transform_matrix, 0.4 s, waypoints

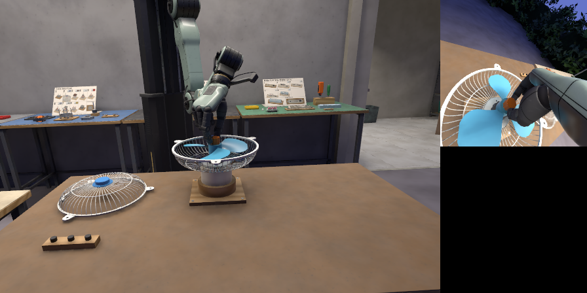R 482 -217 186, 0 0 -100, 15 -99 0, 7, tips 16 39 148, 22 77 148, 8 54 75, -14 51 68. Base. Camera 1068 -724 390, -71 64 -29, 68 73 -4
matrix: 0.988 0.153 0.000 0.482 0.153 -0.988 0.001 -0.217 0.000 -0.001 -1.000 0.186; gripper: 0.007; thumb: 0.016 0.039 0.148; index: 0.022 0.077 0.148; middle: 0.008 0.054 0.075; ring: -0.014 0.051 0.068
base: 0.000 0.000 0.000

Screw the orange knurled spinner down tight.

matrix: 0.987 0.162 -0.004 0.482 0.162 -0.987 0.000 -0.217 -0.004 -0.001 -1.000 0.186; gripper: 0.000; thumb: 0.030 0.063 0.139; index: 0.024 0.063 0.144; middle: 0.008 0.053 0.076; ring: -0.014 0.050 0.068
